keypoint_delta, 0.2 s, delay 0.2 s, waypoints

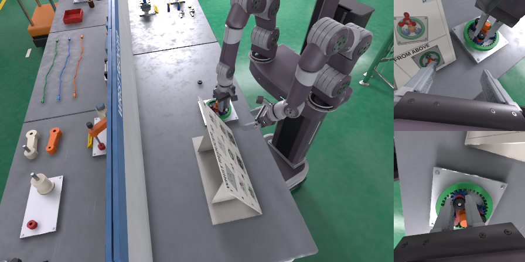R 89 909 887, -1 100 -1, -82 -1 -57, 25. L 191 861 754, -61 71 36, 50 0 86, 90. Base. Camera 974, -3 77 63, 100 4 0

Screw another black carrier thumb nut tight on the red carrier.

R500500500517500494483500506 L500501499502498502499498503 B500499500
